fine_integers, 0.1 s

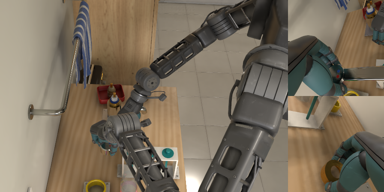R 456 5 33, 0 0 -100, 33 94 0, 43, tips 15 17 124, 23 74 125, 6 75 125, -10 41 57. L 430 236 207, 0 0 -100, -88 47 0, 36, tips 16 -20 124, 23 -71 125, 6 -70 125, -10 -43 56. Base. Camera 60 919 1155, 26 -68 -68, -91 -40 5
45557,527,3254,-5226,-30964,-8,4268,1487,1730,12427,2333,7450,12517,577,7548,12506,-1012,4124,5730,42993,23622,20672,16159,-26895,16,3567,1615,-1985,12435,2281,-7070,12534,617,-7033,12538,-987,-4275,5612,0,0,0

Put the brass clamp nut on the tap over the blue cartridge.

45650,581,7885,-3502,-31206,-10,2778,1684,4377,11768,2192,6062,12237,557,6164,12108,-1013,4206,5564,43004,23623,20707,16158,-26893,12,2047,1863,-5380,11338,2072,-5169,11937,658,-5434,11952,-984,-4198,5571,-10,17,3
